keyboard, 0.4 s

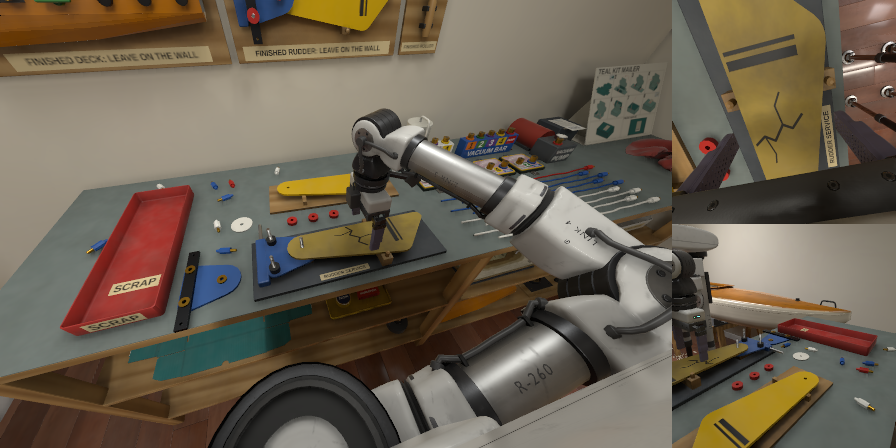R 68 387 379, 0 100 0, 28 0 -96, 110. Base. Camera 474, 0 71 71, 100 0 0

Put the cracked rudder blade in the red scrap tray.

> a4 f24
